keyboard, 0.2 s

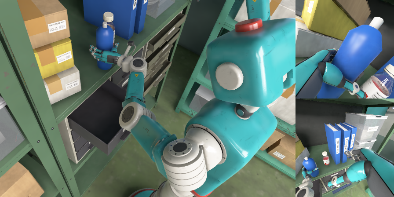R 189 327 644, -73 67 -14, -18 0 98, 63, tips 10 -8 81, 14 69 82, 3 70 83, -8 70 80, -19 69 68. L -69 570 644, -37 9 93, 93 0 37, 63, tips 10 19 76, 14 -79 77, 3 -79 77, -8 -80 75, -19 -77 61. Camera 1782, 13 80 59, 99 -16 0

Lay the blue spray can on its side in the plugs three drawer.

L> thumb 0 -5 2 index 0 8 3 middle 0 7 3 ring 0 8 3 little 1 6 4
